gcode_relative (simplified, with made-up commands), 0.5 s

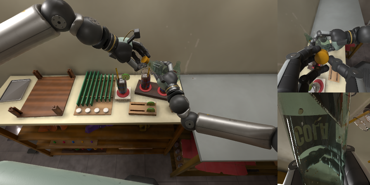R 657 -22 284, 92 38 6, -21 63 -75, 0, tips 0 -7 141, 23 -1 142, 0 5 145, -23 -1 141. L 566 53 368, 34 -67 -66, -94 -21 -27, 24, tips 0 17 144, 23 -15 146, 0 -25 146, -23 7 139. Base. Head 8 52. Camera 131 11 723, 61 9 -79, 14 -99 0

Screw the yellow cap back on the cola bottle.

T1 G91 G1 X-0.3 Y0.0 Z0.2
T2 G91 G1 X0.0 Y0.0 Z0.0 A0.0 B0.0 C0.0 S9.2
